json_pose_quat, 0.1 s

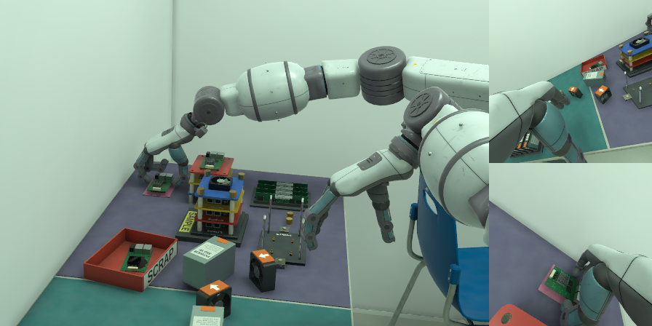R 954 -678 16, 1 -4 -100, 97 -25 2, 37, tips 22 19 142, 23 98 143, 9 55 93. L 641 -50 179, 0 0 -100, -100 0 0, 119, tips 22 14 152, 30 -130 154, 6 -130 154. Camera 1000 915 695, -15 -92 -36, -99 15 5
{"right": {"position": [0.954, -0.678, 0.016], "rotation": [0.018, 0.791, 0.612, -0.009], "gripper": 0.037, "thumb": [0.022, 0.019, 0.142], "index": [0.023, 0.098, 0.143], "middle": [0.009, 0.055, 0.093]}, "left": {"position": [0.641, -0.050, 0.179], "rotation": [0.000, -0.707, 0.707, 0.000], "gripper": 0.119, "thumb": [0.022, 0.014, 0.152], "index": [0.030, -0.130, 0.154], "middle": [0.006, -0.130, 0.154]}}

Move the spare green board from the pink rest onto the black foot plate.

{"right": {"position": [0.954, -0.674, 0.016], "rotation": [0.018, 0.790, 0.613, -0.009], "thumb": [0.022, 0.020, 0.141], "index": [0.023, 0.097, 0.143], "middle": [0.009, 0.054, 0.092]}}
